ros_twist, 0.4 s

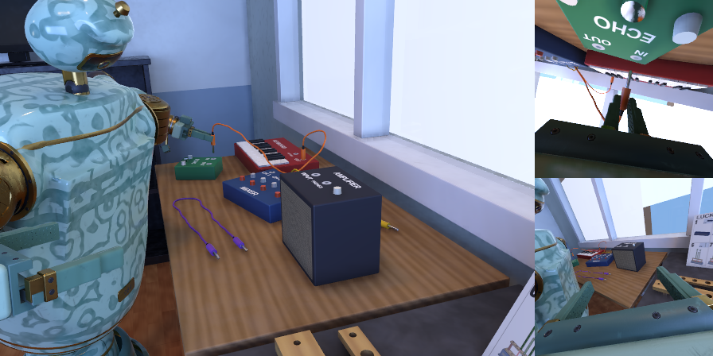R 323 -298 262, 37 92 -14, 93 -37 0, 110. L 72 731 128, 91 20 -35, -21 98 0, 14. Base. Camera 632 -658 471, -24 92 -32, 97 24 -5

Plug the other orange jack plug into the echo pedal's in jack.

right_twist: {linear: {x: 0.000, y: 0.000, z: 0.000}, angular: {x: 0.00, y: 0.00, z: 0.00}}
right_gripper: {position: 0.110}
left_twist: {linear: {x: -0.010, y: 0.001, z: -0.010}, angular: {x: 0.05, y: -0.10, z: 0.00}}
left_gripper: {position: 0.000}
cmd_vel: {linear: {x: 0.000, y: 0.000}, angular: {z: 0.000}}
